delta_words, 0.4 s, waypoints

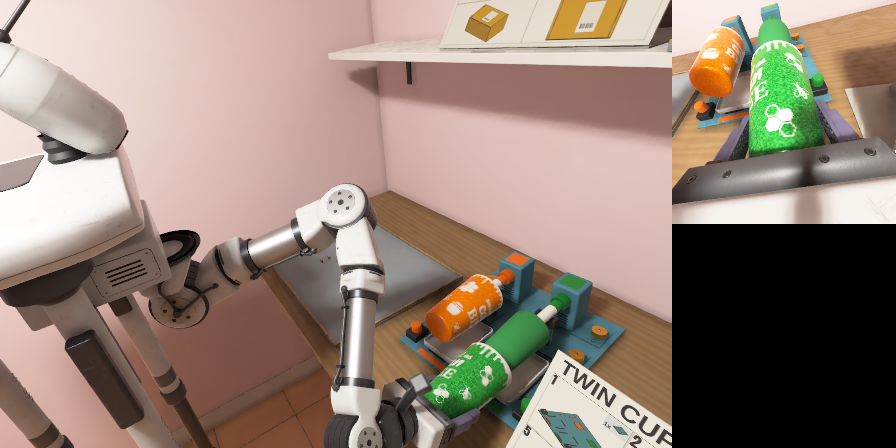R 111 614 440, 74 42 52, 58 0 -82, 81. Base. Camera 1508, -7 48 88, 99 15 0

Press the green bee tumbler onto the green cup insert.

R right 91 up 2 away 66 tipaway 0 close 10 B500500500
